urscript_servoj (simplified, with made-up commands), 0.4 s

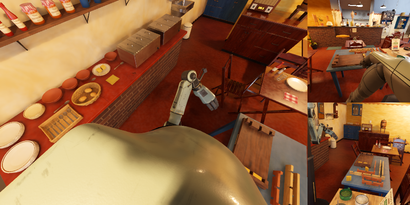R joints -14 23 100 -58 -114 112, 637 -59 345, 48 -29 -83, -45 -89 4, 115, tips 19 -13 148, 27 125 149, 5 126 150, -16 126 145. Torso joints 845. Base. Head 35 60. Camera 85 39 969, 41 29 -86, 58 -82 0
servoj([-0.2470, 0.4092, 1.7482, -1.0059, -1.9978, 1.9561])
rq_move(0)
set_thumb([0.019, -0.013, 0.148])
set_index([0.027, 0.125, 0.149])
set_middle([0.005, 0.126, 0.150])
set_ring([-0.016, 0.126, 0.145])
set_torso([0.845])
set_base([0.000, 0.000, 0.0000])
set_head([0.6136, 1.0427])

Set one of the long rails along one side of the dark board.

servoj([-0.2448, 0.4085, 1.7507, -1.0051, -1.9971, 1.9537])
set_base([0.036, -0.003, -0.1834])
